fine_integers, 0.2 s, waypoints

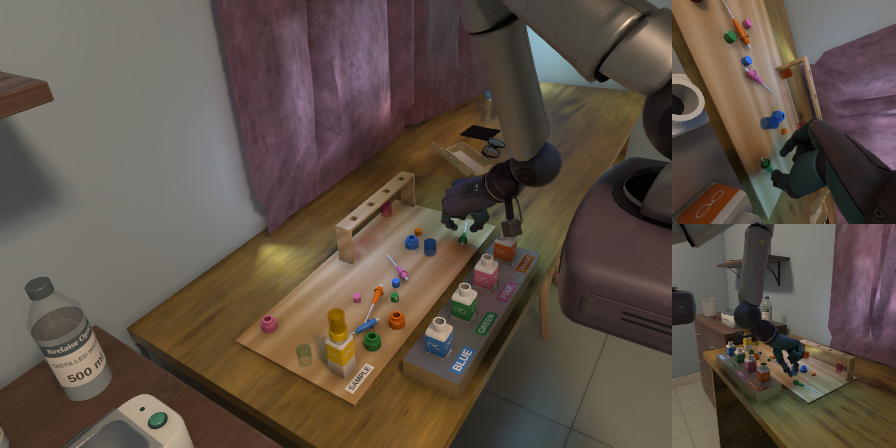R 399 -192 59, 15 -46 -88, 95 32 0, 11, tips 15 28 124, 15 65 125, 6 43 74, -10 40 66, -21 39 59. Base. Camera 61 619 635, 53 -65 -54, -81 -58 -9
39903,-19228,5852,15784,21988,-4083,1144,1526,2793,12386,1528,6542,12508,632,4331,7374,-969,4036,6557,-2118,3942,5897,0,0,0

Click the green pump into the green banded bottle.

40027,-19266,5666,15778,21859,-4148,943,1528,2988,12346,1541,6201,12472,586,4381,7275,-975,4018,6568,-2074,3859,5902,-76,-20,1
